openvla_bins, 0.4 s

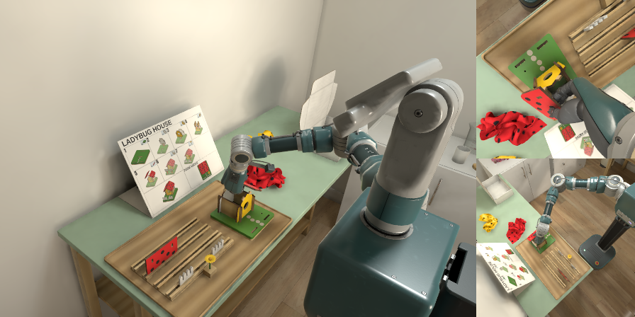R 12 89 1288, 15 8 99, -40 92 -1, 1, tips 15 40 124, 24 55 126, 6 56 125, -10 43 56, -22 42 51. Base. Camera 903, 7 -84 -54

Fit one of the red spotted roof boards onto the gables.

125 134 128 125 128 121 0 128 128 128 128 128 128 128 128 128 128 128 128 128 128 128 128 128 128
